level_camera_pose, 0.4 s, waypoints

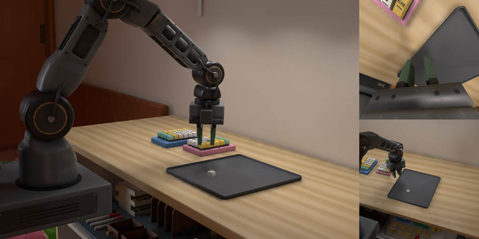R 80 332 1305, 0 100 1, 100 0 -10, 24. Base. Camera 407, 0 21 98, 100 -2 0
R520583576500600501600500490024 B500500500

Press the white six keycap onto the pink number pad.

R522588553500600501584500446024
